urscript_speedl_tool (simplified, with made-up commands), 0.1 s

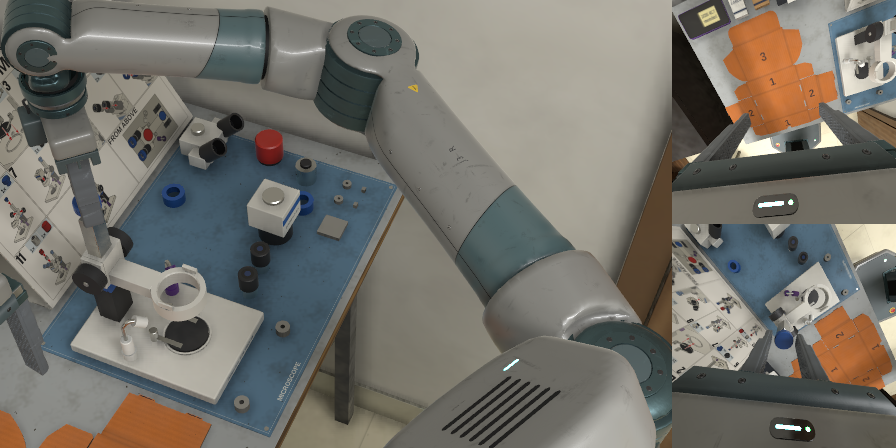R -300 920 807, 0 100 0, 38 0 -92, 43. L -343 876 494, 0 100 0, 55 0 84, 128. Base. Camera 1969, 0 77 64, 100 0 0

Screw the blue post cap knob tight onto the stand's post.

right: speedl(in_tool([0.000, 0.000, 0.000, 0.00, 0.00, -1.92]), a=5)
right: rq_move(168)
left: speedl(in_tool([0.000, 0.000, 0.000, 0.00, 0.00, 0.00]), a=5)
left: rq_move(0)
set_base([0.000, 0.000, 0.00])
